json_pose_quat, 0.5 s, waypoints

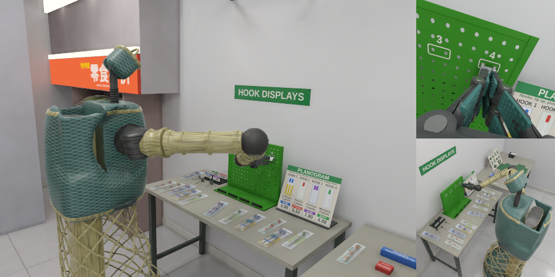R 874 -273 287, 97 9 -20, 9 -100 0, 2. Base. Camera -499 -1481 798, 59 78 -21, 80 -60 2
{"arm": {"position": [0.874, -0.273, 0.287], "rotation": [0.030, -0.775, -0.033, -0.630], "gripper": 0.002}, "base": [0.000, 0.000, 0.000]}

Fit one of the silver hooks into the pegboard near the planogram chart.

{"arm": {"position": [0.884, -0.273, 0.263], "rotation": [0.039, -0.626, -0.030, -0.778], "gripper": 0.000}}
